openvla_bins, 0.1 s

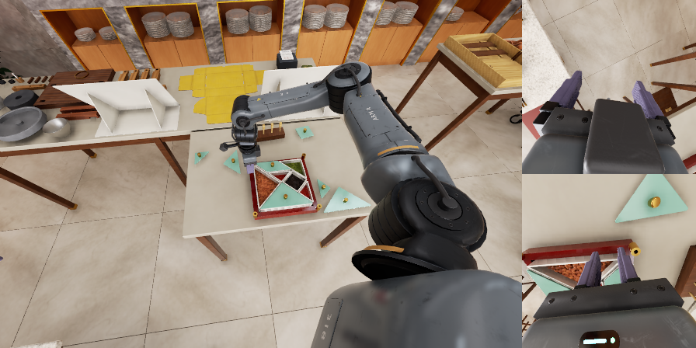R -48 -31 831, 0 53 85, -21 -83 52, 32. L -647 232 432, -44 25 86, 48 -75 46, 94. Base. Head -61 58. Camera 773, 0 -52 -85

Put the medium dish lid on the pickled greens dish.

112 115 136 129 114 108 86 128 128 128 128 128 128 255 128 128 128 128 128
